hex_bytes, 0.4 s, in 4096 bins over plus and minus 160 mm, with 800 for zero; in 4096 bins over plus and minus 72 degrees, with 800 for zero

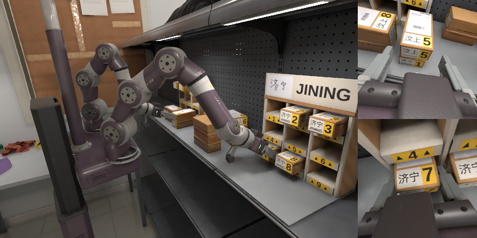R 306 373 685, 74 59 33, 41 0 -91, 73. L -72 333 1107, 79 41 46, 50 0 -86, 91. Base. Camera 423, -2 31 95, 100 6 0

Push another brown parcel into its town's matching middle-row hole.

7FE8037F58017FB801103800800800800800800084800800800
